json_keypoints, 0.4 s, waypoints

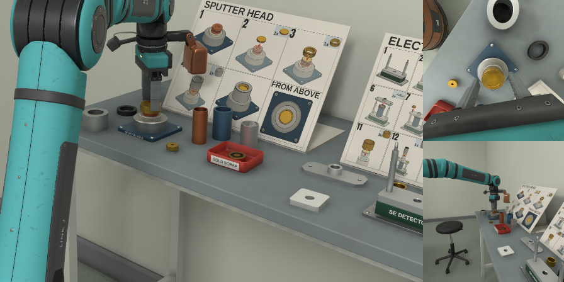R 694 471 75, 2 2 -100, 40 92 2, 62. Camera -289 -718 600, 66 66 -37, 72 -69 5
{"arm": {"points": [691.8, 469.6, 194.7, 678.1, 433.7, 73.8, 710.7, 509.3, 75.7]}}

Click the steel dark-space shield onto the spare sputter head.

{"arm": {"points": [662.2, 462.0, 241.8, 678.5, 436.8, 117.8, 683.4, 522.0, 131.2]}}
